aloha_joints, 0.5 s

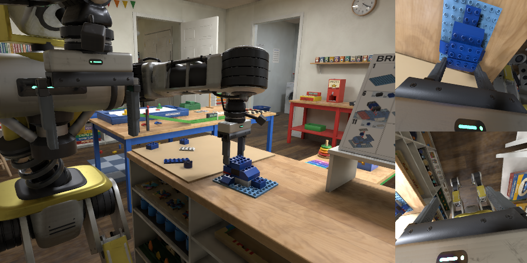R joints 109 11 -78 112 -67 97 -76, 278 19 1049, 0 0 -100, 0 -100 0, 110. L joints 97 9 100 131 -88 -78 46, 139 483 873, 0 0 -100, 10 -100 0, 62. Torso joints 360. Base. Camera 676 -103 1144, -75 61 -23, 63 78 1
[1.688, 0.149, 1.739, 2.294, -1.532, -1.358, 0.800, 0.57, 1.898, 0.197, -1.356, 1.947, -1.167, 1.700, -1.329, 1.00, 0.360, 0.000, 0.000, 0.000]

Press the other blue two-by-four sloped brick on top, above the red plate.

[1.662, 0.162, 1.796, 2.276, -1.481, -1.334, 0.799, 0.48, 1.899, 0.190, -1.357, 1.939, -1.167, 1.701, -1.331, 1.00, 0.359, 0.000, 0.000, 0.000]
